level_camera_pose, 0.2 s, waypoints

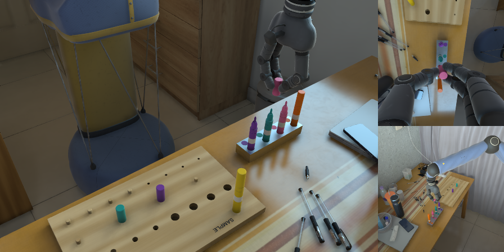R 219 472 733, -4 100 4, -57 -5 82, 5, tips 0 -15 176, 15 12 178, -15 13 178. Base. Camera 686, 0 64 77, 100 0 0
R555618433496600504443495582005t500500500i500500500m500500500 B500500500

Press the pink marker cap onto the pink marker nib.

R563621439497600504443495582000t500512495i500490496m500490496
